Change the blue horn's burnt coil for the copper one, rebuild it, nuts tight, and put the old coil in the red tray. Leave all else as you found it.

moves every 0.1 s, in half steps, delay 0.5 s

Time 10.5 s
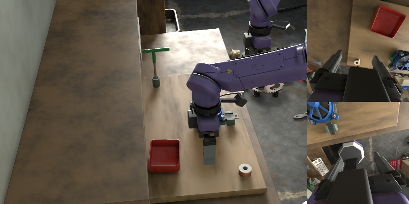C538 R565705553500600500494500600094e611648623 L518707465500600500495500600094e599634451

hold
R495492509 L511496494
R485482524 L528492484
R472466548 L554484468
R461452568 L576478455
R460448572 L595472446
R463454564 L605470441
R474470542 L597474444
R487484522 L580478452
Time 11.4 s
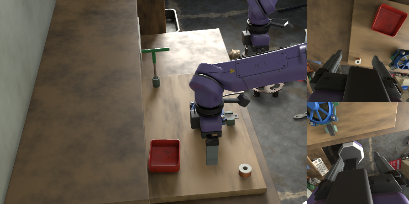C538 R564704555500600500494500600094e612648624 L521706463500600500495500600094e600632450

Re496506503 L563484463
L558486468499500496500e549494420
L562486467e542524339
L565482463e536562285
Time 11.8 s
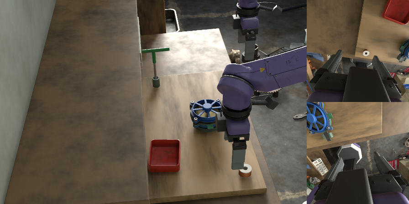C538 R557695567500600500494500600094e615649626 L537701454499600500495500600094e614623445

L567480456e533588291
L561480457e529596336
L554482466e523586380
L535488479498500500500e516560429
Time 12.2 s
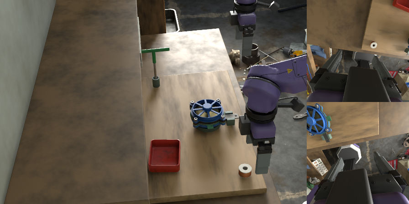C538 R556694569500600500494500600094e615650627 L547699448500600500495500600094e627618439

hold
hold
hold
hold
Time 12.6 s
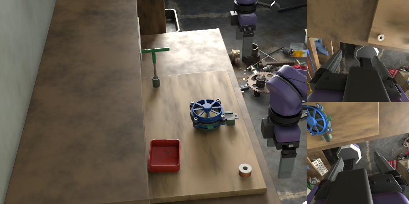C538 R556694568500600500494500600094e615650627 L560695441500600500495500600094e633630404

R500500500
B508500497
B523500493
B540500487
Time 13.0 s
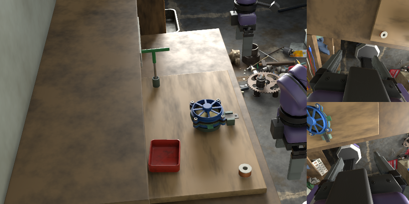C538 R556694569500600500494500600094e615650627 L563694439500600500495500600094e635638395

B550499484
B552499482
B544499485
B530500492
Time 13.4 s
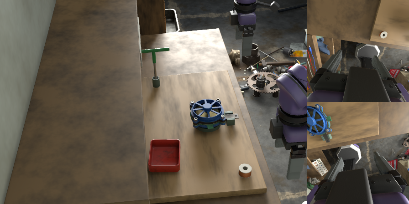C538 R556694569499600500495500600094e615650627 L562694439499600500495500600094e634638395

L510496500
hold
hold
hold
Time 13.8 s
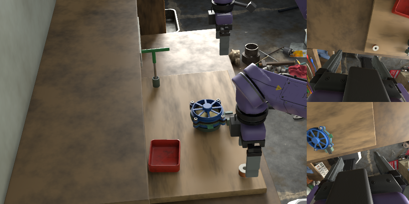C538 R537695573500600500499500600094e602650628 L538695443500600500500500600094e612638396

hold
R476502503500500502460
R456500505501498504460
R426500509499496506465
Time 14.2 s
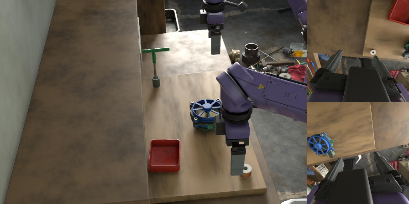C538 R533694574500600500500500600094e596650629 L533694444500600500501500600094e602638396

R402500511500494508500
R383502515498494511500e441502469
R375502517498494513500e436506466
R373502517498494513500e433510462
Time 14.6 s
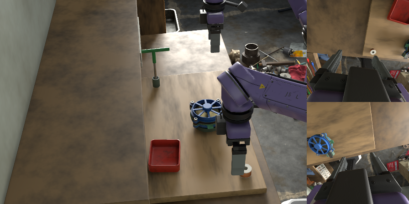C538 R532694574499600500500500600058e596650629 L533694444500600500501500600094e603638396

R373500517501494514500e434508456
R373500517501494514500e433512452
R379502516501496514500e435516450
R400506512498496513500
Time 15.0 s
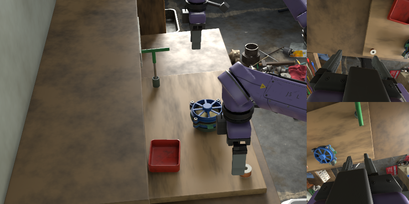C538 R515694576495600500497500600038e588649624 L533694444500600500501500600094e603638396

R426510509
R458508506499498506500
hold
R496500501
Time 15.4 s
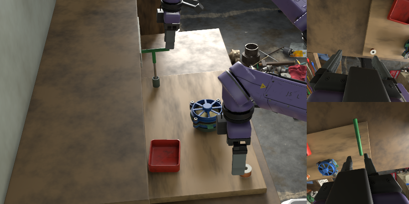C538 R493694579488599499493500600038e576650616 L533694444500600500501500600094e603638396

hold
R500498500500500502500
R500500500
hold
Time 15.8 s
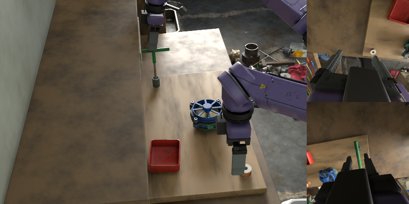C538 R481696581484599498492500600038e568653609 L533694444500600500501500600094e603638396

R502504500
R504518501
R506534501500502500500
R504548501
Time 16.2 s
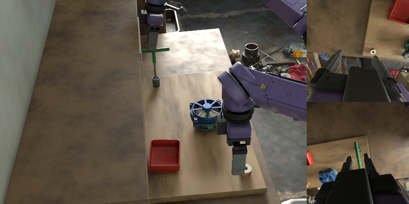C538 R481696581483599499492500600038e568653610 L533694444500600500501500600094e603638396

R502548500
R502534500
hold
hold
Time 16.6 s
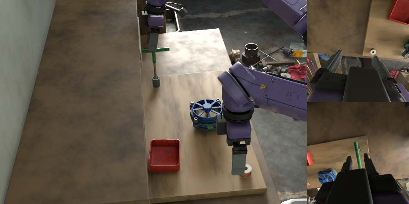C538 R481697581483599499492500600038e568653610 L533694444500600500501500600094e603638396

hold
hold
R500500500500500500462
hold
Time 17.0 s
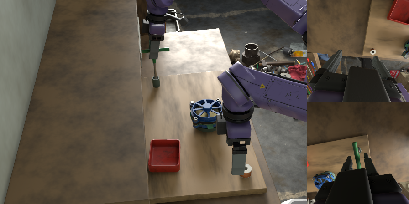C538 R481705581483599499492500600038e569655612 L533694444500600500501500600094e603638396

hold
hold
R500496500
R500480500
R500458500e503492495
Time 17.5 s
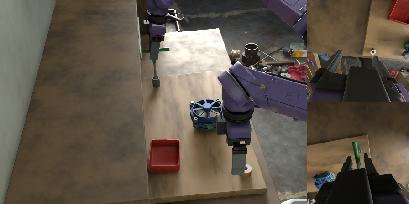C538 R482705581483599499492500600029e569655612 L533694444500600500501500600094e603638396

R500438500
R503430495498498502500
R518440478496492503500
R536454456492482502500
R559468429486472503500
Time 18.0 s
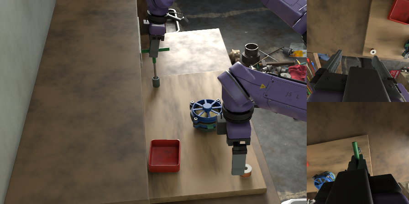C538 R481704581483599499492500600011e569655612 L533694444500600500501500600094e603638396

R574476412482464504500e529500533
R582480400480460504500e527506533
R586480397480458502500e522508528
R584480398480458502500e518506521
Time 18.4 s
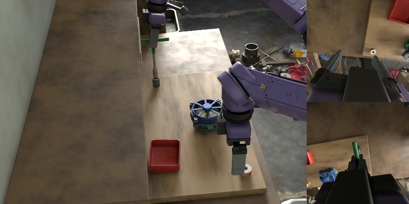C538 R482694580482598498491501600011e569652611 L533694444500600500501500600094e603638396

R581482402482460502500
R569486417484466503500
R555492436486472503500
R533496463
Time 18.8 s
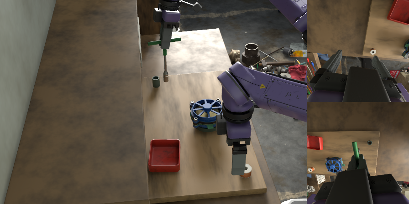C538 R493689566482597486472509596011e575651616 L533694444500600500501500600094e603638396

R515498485496492499500
R504498497
hold
hold
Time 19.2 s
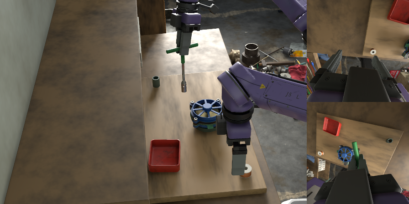C538 R507686549485595472450518585011e577652619 L533694444500600500501500600094e603638396

R500514500
R498526500
R498534502
R498526502498500500500
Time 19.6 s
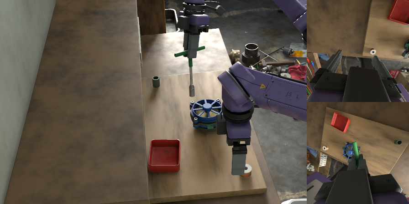C538 R511686545487594467444521580011e578652619 L533694444500600500501500600094e603638396

R502516498
R502506491
R502502487
R500502482502500500500
